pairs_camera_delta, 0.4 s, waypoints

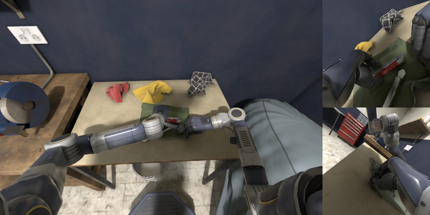R 125 135 641, -52 56 64, -85 -32 -42, 0, tips 16 47 123, 22 58 126, 4 44 124, -13 47 122, -28 49 109. L 19 59 697, 6 41 91, -21 90 -39, 25, tips 15 -26 125, 21 -67 125, 4 -67 125, -13 -67 122, -27 -69 109. Base. Head -3 50. Camera 1402, 0 -64 -77

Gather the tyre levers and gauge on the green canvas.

R: position x=+0 y=+0 z=+0 thumb thumb_x=+2 thumb_y=+18 thumb_z=-8 index index_x=-1 index_y=-13 index_z=-5 middle middle_x=+0 middle_y=-3 middle_z=-2 ring ring_x=+0 ring_y=+0 ring_z=+0 little little_x=+0 little_y=+1 little_z=+0 | L: position x=+0 y=-7 z=-16 rotation rx=-4.3 ry=-3.1 rz=-2.6 grip=+1 thumb thumb_x=+0 thumb_y=+1 thumb_z=+0 index index_x=+0 index_y=+0 index_z=+0 middle middle_x=+0 middle_y=+0 middle_z=+0 ring ring_x=+0 ring_y=+1 ring_z=+0 little little_x=+0 little_y=+0 little_z=+0 | base forward=+0 left=+0 turn_left=+0.0
